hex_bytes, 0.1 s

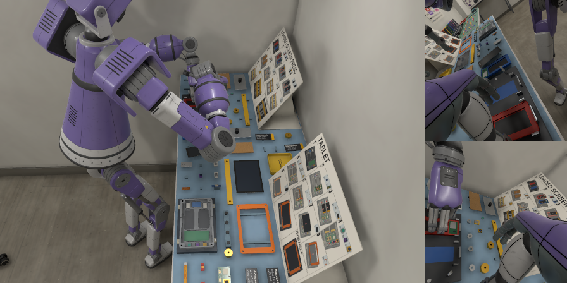R 14 941 1119, 0 100 0, 52 0 85, 72, tips 15 3 124, 24 89 126, 6 91 125, -10 40 66. L -86 1043 1261, 3 100 2, -20 -1 98, 64, tips 15 -7 125, 24 -86 125, 7 -86 125, -10 -40 66. Base. Camera 1112, 0 74 68, 100 0 0

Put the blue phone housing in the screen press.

8737458EC8108136C05378008287FE8008008008007D380080080080084D8457A47EA8106BA54D800800800800800800800800800800800800800800800
